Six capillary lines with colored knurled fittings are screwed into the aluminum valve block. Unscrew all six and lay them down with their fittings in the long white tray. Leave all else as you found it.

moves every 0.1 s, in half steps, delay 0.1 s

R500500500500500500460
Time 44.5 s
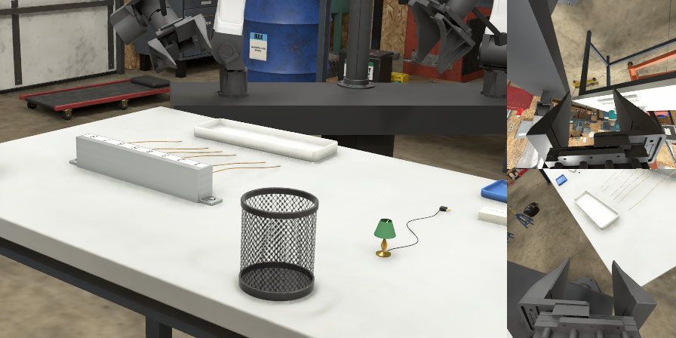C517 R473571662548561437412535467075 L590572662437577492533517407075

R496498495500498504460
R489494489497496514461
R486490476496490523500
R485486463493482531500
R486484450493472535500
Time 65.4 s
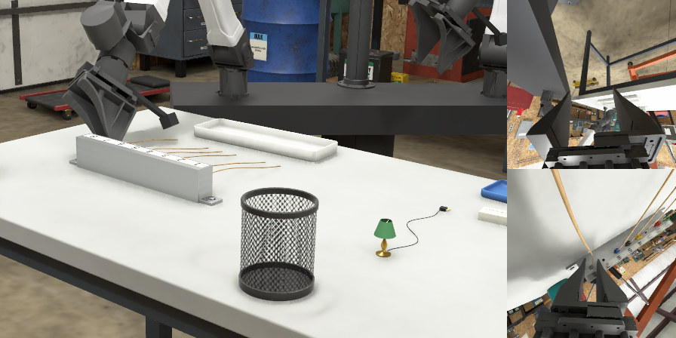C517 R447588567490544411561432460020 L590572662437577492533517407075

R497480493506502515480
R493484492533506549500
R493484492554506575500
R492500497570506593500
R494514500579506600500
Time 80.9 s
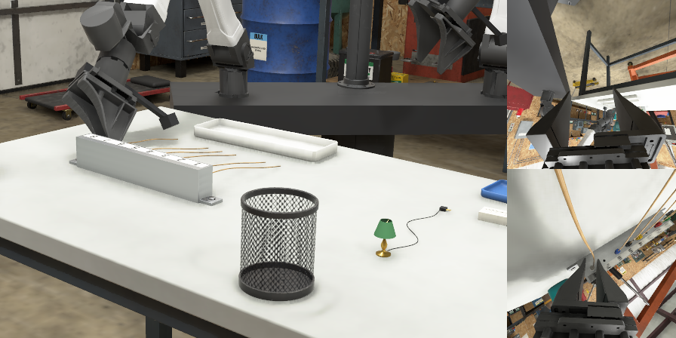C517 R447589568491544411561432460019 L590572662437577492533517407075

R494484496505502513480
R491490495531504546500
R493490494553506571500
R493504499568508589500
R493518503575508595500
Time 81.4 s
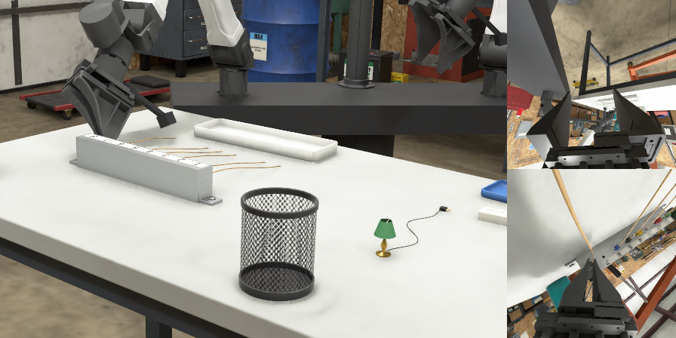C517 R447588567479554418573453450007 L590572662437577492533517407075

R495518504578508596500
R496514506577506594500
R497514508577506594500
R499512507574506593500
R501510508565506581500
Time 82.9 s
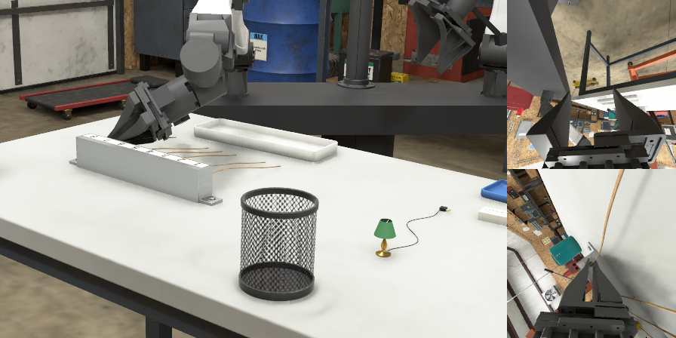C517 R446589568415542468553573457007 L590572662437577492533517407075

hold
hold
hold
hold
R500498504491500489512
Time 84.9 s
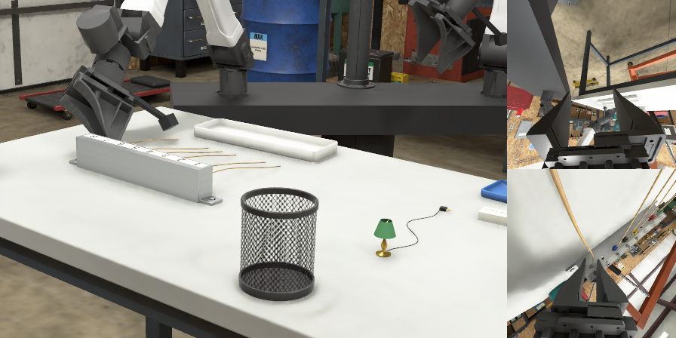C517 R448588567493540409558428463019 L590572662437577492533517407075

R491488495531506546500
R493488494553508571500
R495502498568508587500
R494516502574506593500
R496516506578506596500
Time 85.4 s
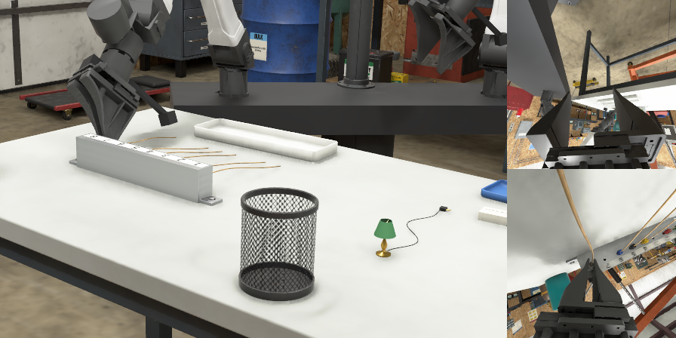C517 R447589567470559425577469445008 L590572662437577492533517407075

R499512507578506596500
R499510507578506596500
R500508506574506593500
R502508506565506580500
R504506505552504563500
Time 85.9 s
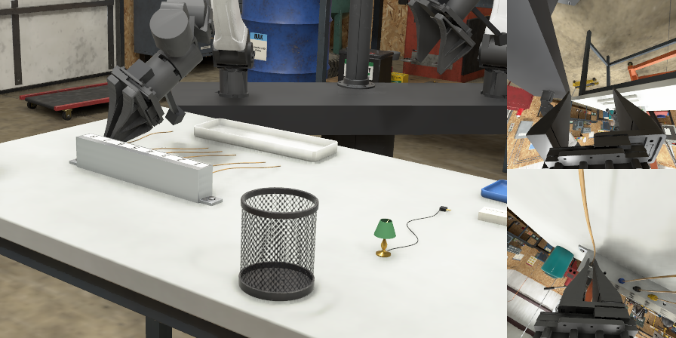C517 R446589568426553459567553447008 L590572662437577492533517407075

R507506501533502538500
hold
hold
R504508500503500503500
hold
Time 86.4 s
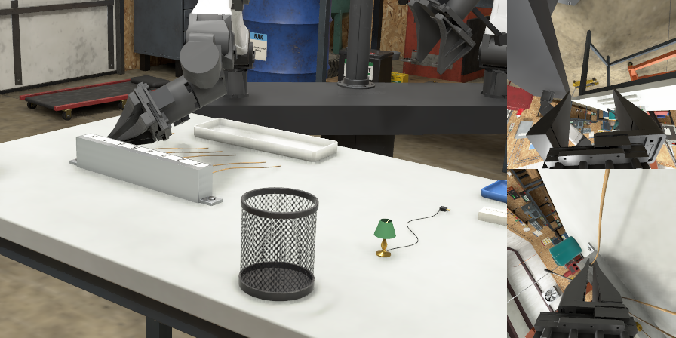C517 R446589568415542468552574457008 L590572662437577492533517407075

hold
hold
hold
hold
hold
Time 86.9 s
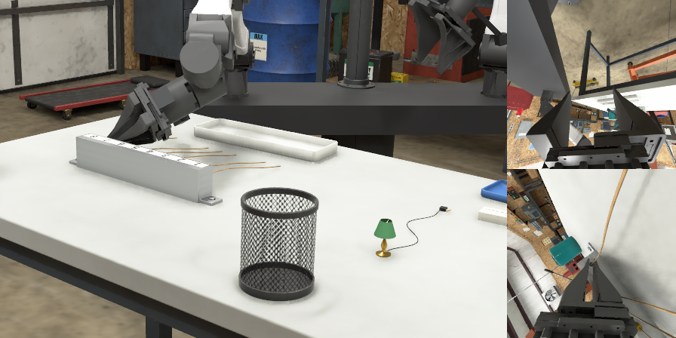C517 R446589568415542468552574457008 L590572662437577492533517407075

hold
R501498502491500489512
R501490502476500473500
R504486500458496450500
R499476498444496436500
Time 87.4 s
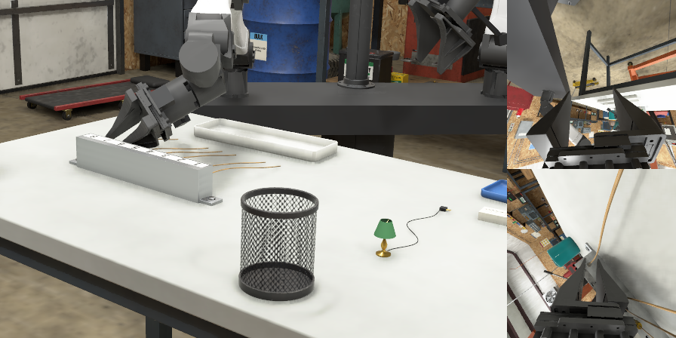C517 R446590568419547465558566453020 L590572662437577492533517407075

R498476496436494427500
R498480496434494423500
R499484498436494422500
R502486499437494424500
R504482498437494424500
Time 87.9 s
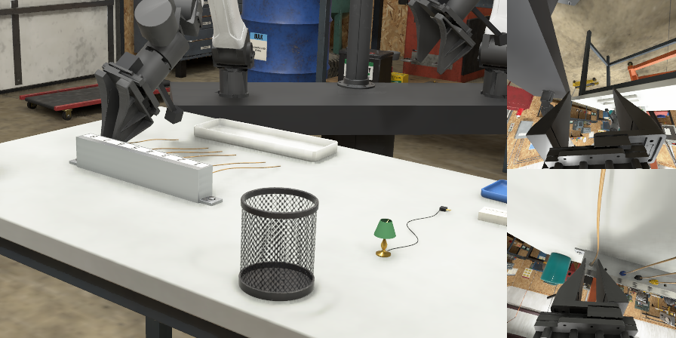C517 R446589568452562438580503440020 L590572662437577492533517407075

R504482498439494423500
R503496501441494423500
R502510506445496423500
R502510506455496436500
R501508502465498451500
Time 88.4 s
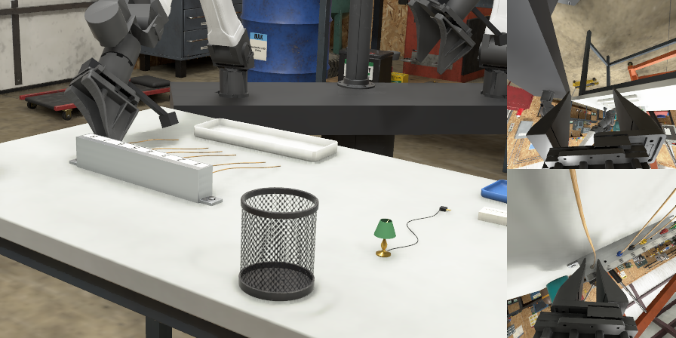C517 R447589568487548413565438456020 L590572662437577492533517407075

R500512504480498471500
R501518508491500484480
hold
R500520506
hold
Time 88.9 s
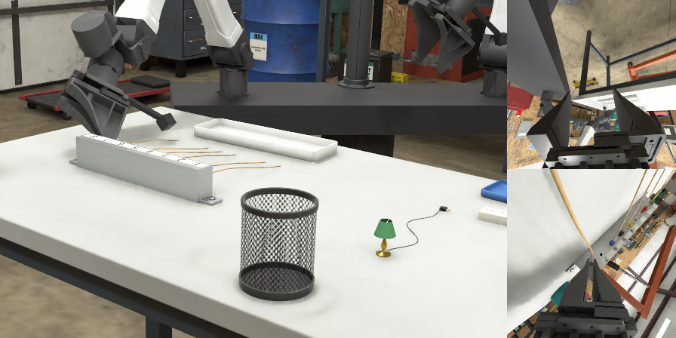C517 R447588568495537407554423466007 L590572662437577492533517407075

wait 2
R499500498519502525500
R498486494538504556500
R492500497562508585500
R493516503577508600500
R494518507585508610500
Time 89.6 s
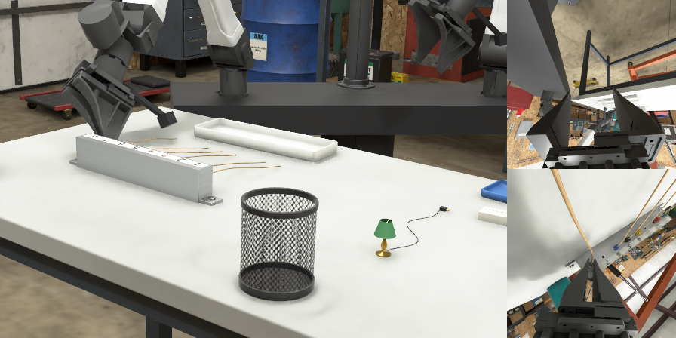C517 R447588567479553418572452451007 L590572662437577492533517407075

R496516510589508613500
R497514514591508614500
R500510517588508611500
R502508514575508595500
R506504510557506572500
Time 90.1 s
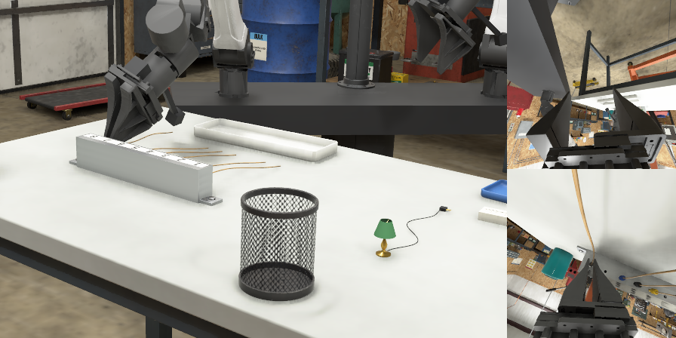C517 R446589568427553456568548445007 L590572662437577492533517407075

R507494508535504544500
R508486510515502522500
hold
hold
hold
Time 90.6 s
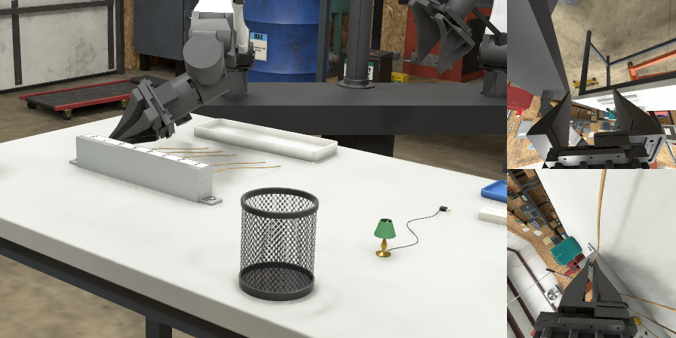C517 R447589569416542466553572455007 L590572662437577492533517407075

hold
hold
R500490504
hold
hold
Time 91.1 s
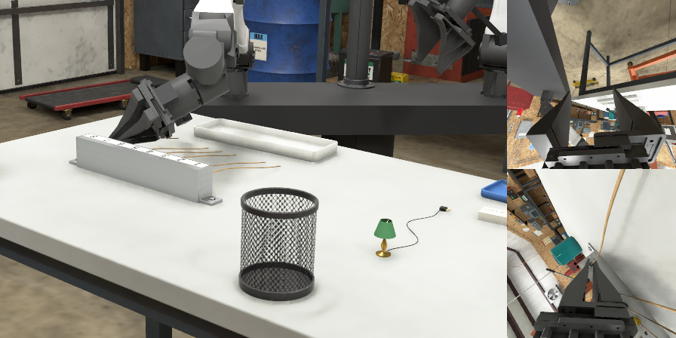C517 R447589569416542466553572455007 L590572662437577492533517407075

hold
hold
R503480503498504501500
R508470503495504498500
R505464502494502491500
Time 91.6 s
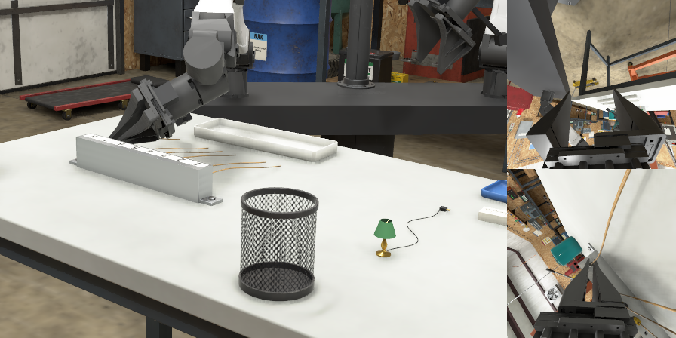C517 R447589570416542467554571455007 L590572662437577492533517407075

R503462503495498487500
R503464503496494480500
R502466506495488476500
R498462505493484473500
R497460508492480469500
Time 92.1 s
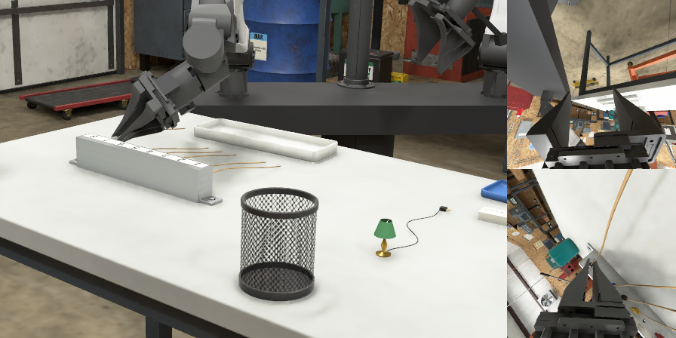C517 R449586571423552463564564457007 L590572662437577492533517407075

R501462508493472466500
R507468508497466465500
R514470507498458462500
R519466503498452464500
R522458500497448467500
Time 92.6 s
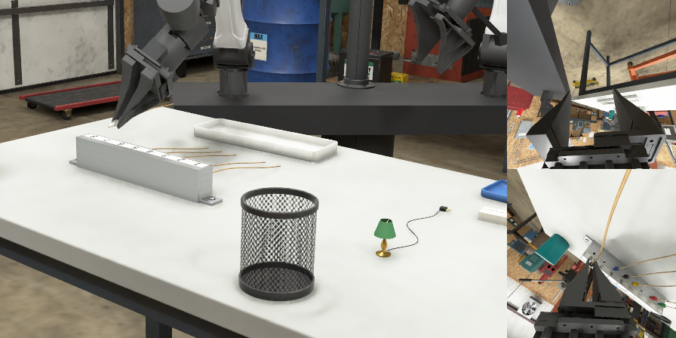C517 R450579571448567446585544472007 L590572662437577492533517407075

R526452496495444472500
R532460498498442475500
R539476501502440478500
R549498504507440480500
R559508506510438481500
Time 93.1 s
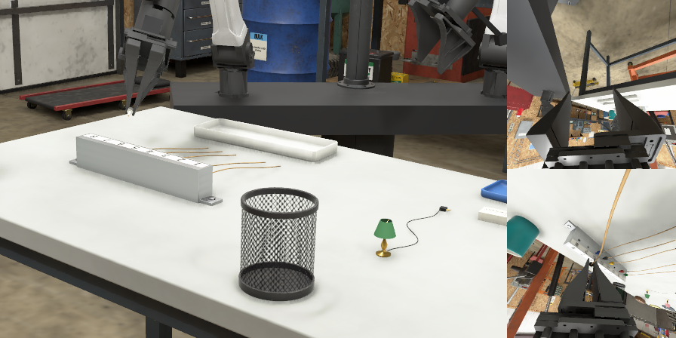C517 R457576571489575435596524511007 L590572662437577492533517407075

R572506508508436484500
R587506512509436485500
R604506529510438487500
R629506543511438489500
R645506549510442492500
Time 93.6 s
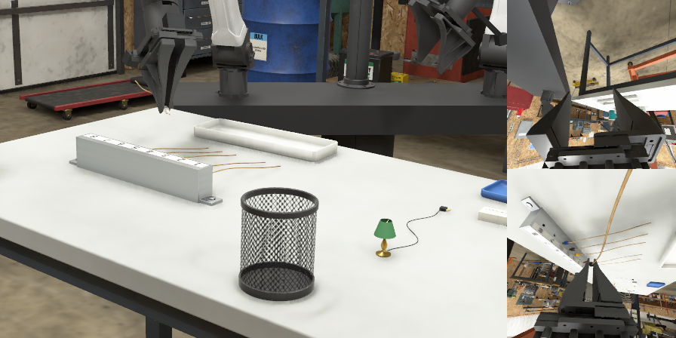C517 R474576574525578443583512554007 L590572662437577492533517407075

R648504552507448495500
R639496545504460498500
R630492538500470500500
R619494538498476501500
R608500538498482501500
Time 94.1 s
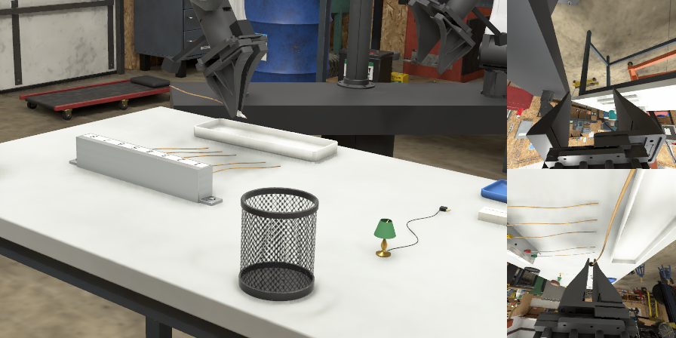C517 R503578583543579457563507577007 L590572662437577492533517407075

R594504535500486500500
R578502529500490500500
R563498522
R552496516
R539496512497500499500
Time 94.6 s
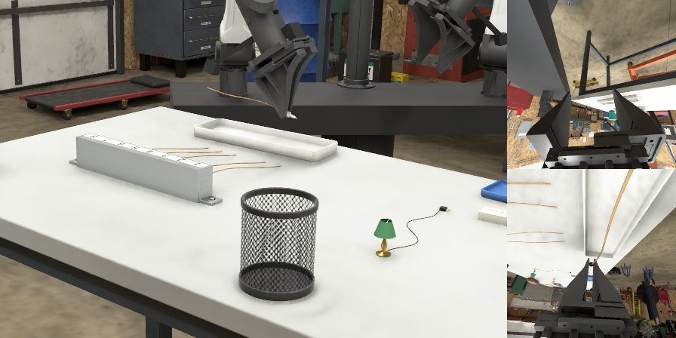C517 R521580589547580462556506583007 L590572662437577492533517407075

R529496508
R519494505
hold
hold
hold
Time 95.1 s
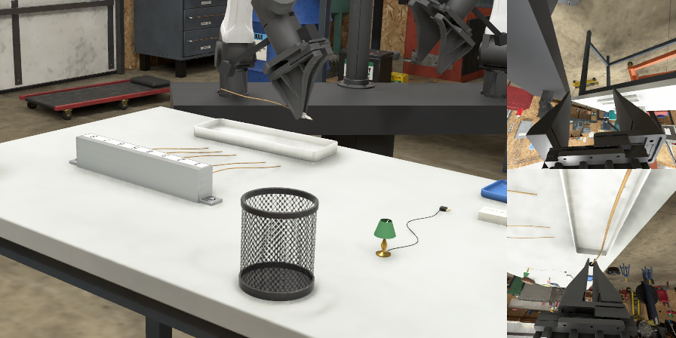C517 R525580590547580463556506583007 L590572662437577492533517407075

R509494501495496498500
R516498502491492495500
R523508504489488489500
R526520505490486485500
R527540508492486486500
R527554513495488487500
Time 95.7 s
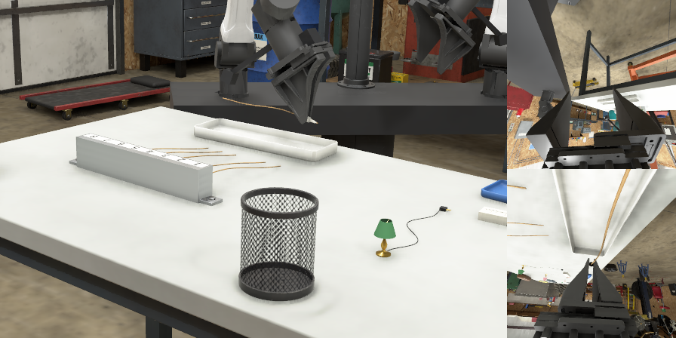C517 R528584591554576463551506586007 L590572662437577492533517407075

R521552509496490491500
R517546506497492493500
R515540505500492494500
R512536508
R509532507
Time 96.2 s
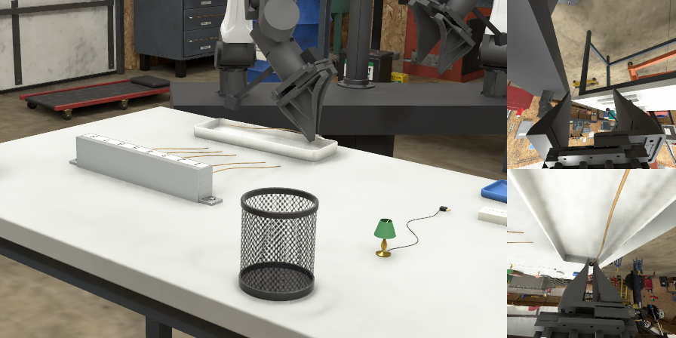C517 R531591592560571463547506588007 L590572662437577492533517407075

hold
R506516504
hold
hold
R507512506502498499510
R507512506502498499507
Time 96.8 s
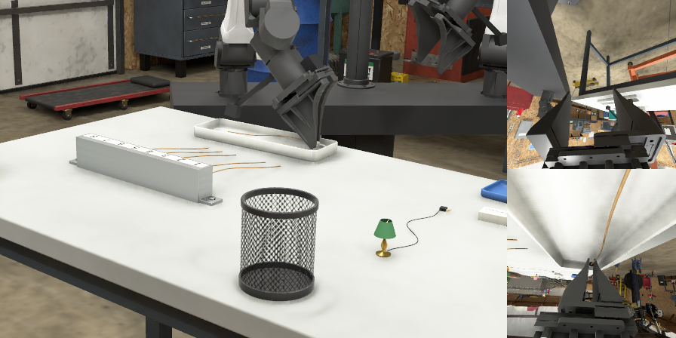C517 R532593592560571463547505588014 L590572662437577492533517407075

hold
hold
R503496503500498500500
R501468497497498499500
R496436495495500498500
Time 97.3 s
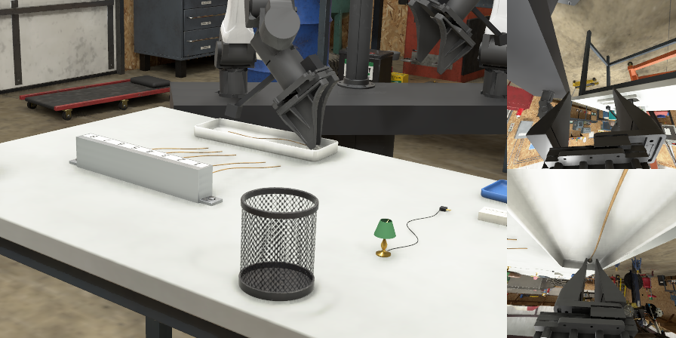C517 R531593592560571463547505588014 L590572662437577492533517407075

R490406491495502498500
R470382484494510491500
R439374477495522483500
R416390478498536473507
R411422482502546467500
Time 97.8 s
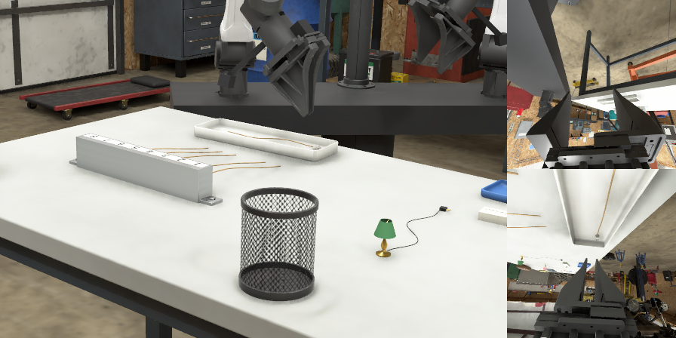C517 R523574589561566456557502582021 L590572662437577492533517407075

R416450484504550462500
R420466485503552460500
R420476485503554460500
R416482480501554461500
R415486476502554462500
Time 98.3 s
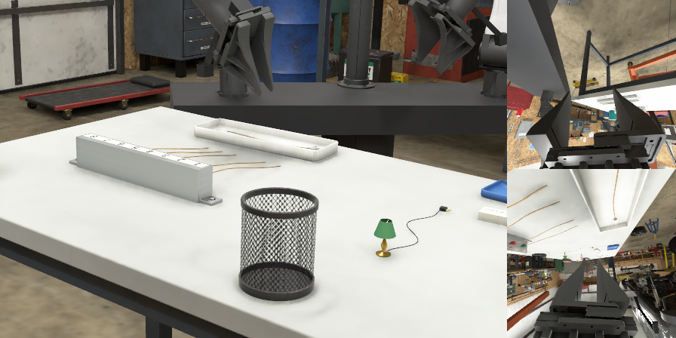C517 R505568585556552436581480555021 L590572662437577492533517407075

R412488475500556463500
R412496475502556462500
R413516477506558461500
R412526475508556460500
R409530472508556460500
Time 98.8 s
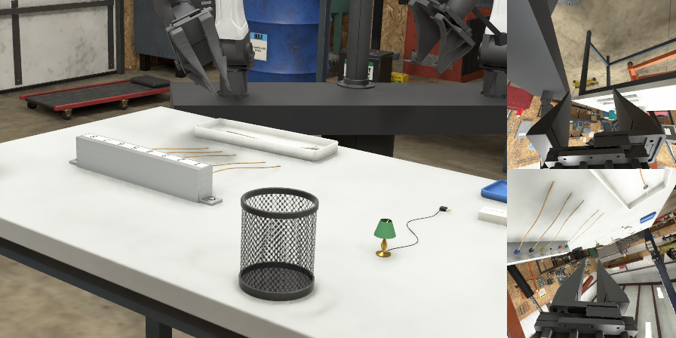C517 R488568580539541418587456519021 L590572662437577492533517407075

R403530468506556461500
R401522464502556462500
R405520463501552465500
R410524463502550467500
R417530465502544469500
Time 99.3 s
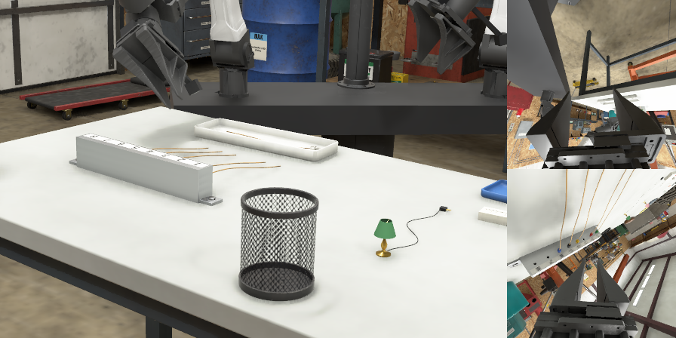C517 R469572573516535408574434487021 L590572662437577492533517407075

R423528460500542474500
R431526459499536477500
R443530460499532481500
R457534463498524484500
R476538467497518488500
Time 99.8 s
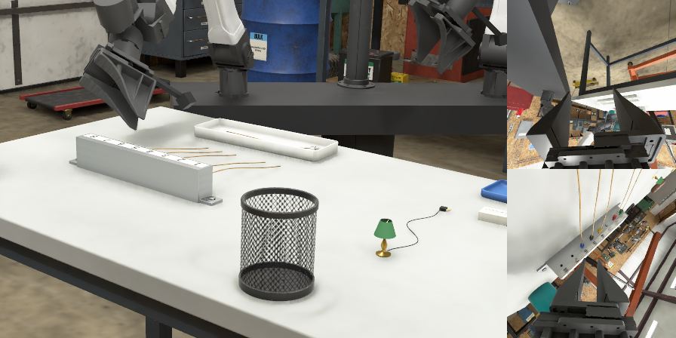C517 R457579565499535406556423470021 L590572662437577492533517407075

R486534471
R490526476
R495516483499504498500
hold
hold
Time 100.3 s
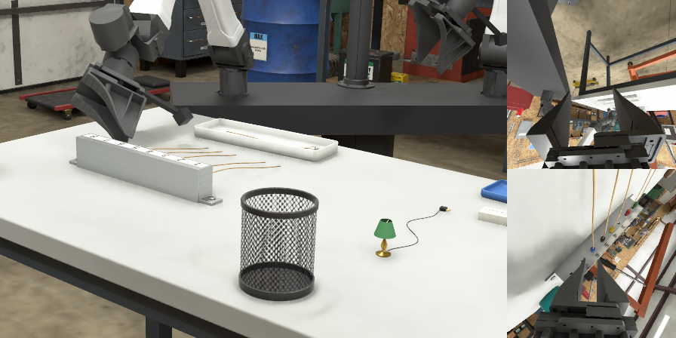C517 R455584562495535407552421467021 L590572662437577492533517407075

R503500490
hold
R503504490
R502508488
R507512484
R513516480
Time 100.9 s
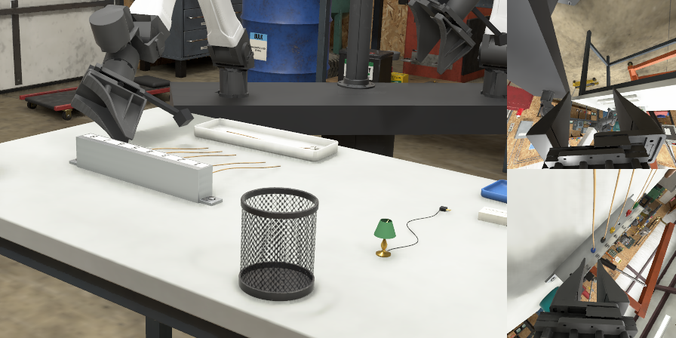C517 R456585562495535407552421467021 L590572662437577492533517407075

R518518475
R520518475
R515514479
R510510483
R506508487
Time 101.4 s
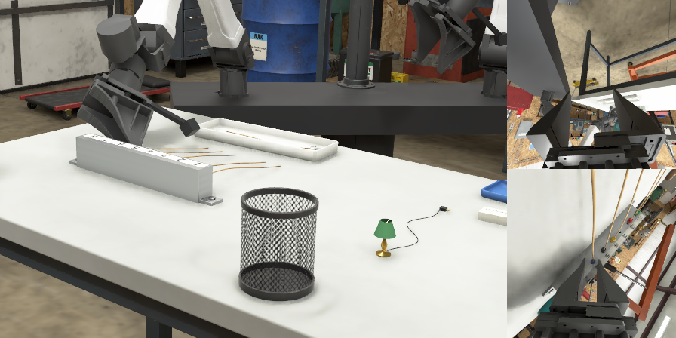C517 R459588559495535407552421468021 L590572662437577492533517407075

hold
R503502492
hold
R501500493497500499478
R501502493
